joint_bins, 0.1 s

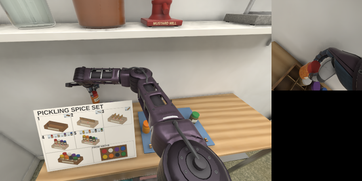R joints 90 42 -92 78 54 -81 80, 628 -277 190, -1 0 -100, 75 -66 -1, 35, tips 13 14 104, 20 61 105, 5 62 105, -8 36 47, -18 35 43. Torso joints 650. Base. Head -50 38. Camera 107 -69 604, 50 -60 -62, -77 -64 0

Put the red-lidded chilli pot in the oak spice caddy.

125 126 128 125 126 130 130 64 128 128 128 128 128 128 128 128 128 128 128 128 128 128 128 128 128 128 128 128 128
